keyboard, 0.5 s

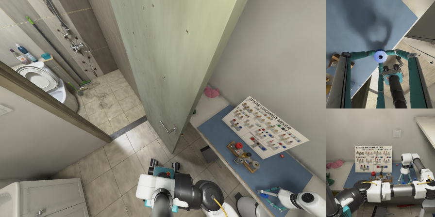R 667 917 -121, 0 100 0, -77 0 -64, 33, tips 0 -23 198, 19 12 198, -19 12 198. Base. Camera 1825, -1 86 51, 100 1 0

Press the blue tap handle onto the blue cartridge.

> r21 w5 x15
